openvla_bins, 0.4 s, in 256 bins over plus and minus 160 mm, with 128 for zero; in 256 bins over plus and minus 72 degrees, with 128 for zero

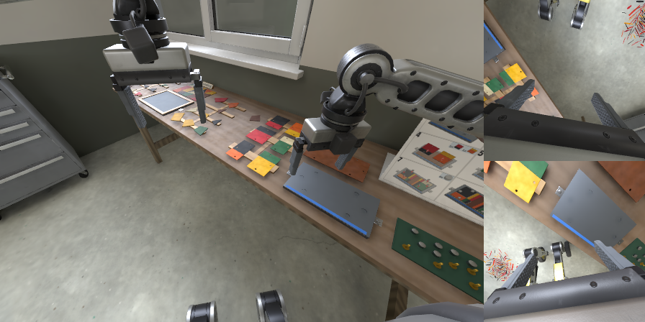R 181 13 389, 0 72 70, 99 -10 10, 110. L -141 -86 325, 0 72 70, -99 10 -10, 110. Base. Head -8 44. Camera 447, 0 -72 -70

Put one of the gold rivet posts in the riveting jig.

128 128 128 128 128 128 255 128 127 128 128 128 128 255 135 128 126 128 128
